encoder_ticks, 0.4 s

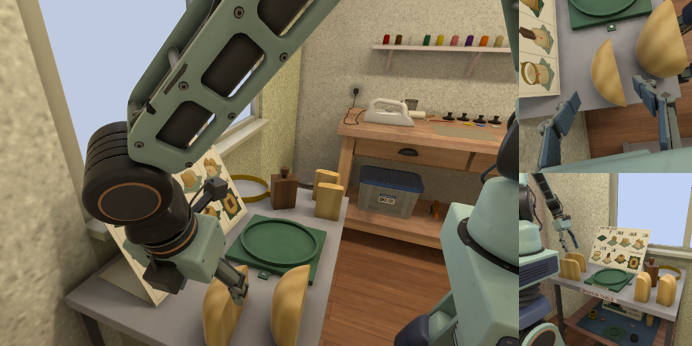R joints -51 40 -20 102 -11 51 -55, 449 181 138, 5 -41 -91, -99 -13 0, 92. Torso joints 427. Base. Camera 249 442 496, 36 -83 -43, -91 -41 2
1465,2505,1823,3208,1919,2634,1421,92,427,0,0,2048

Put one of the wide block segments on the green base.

1478,2529,1826,3220,1918,2596,1422,92,427,0,0,2048
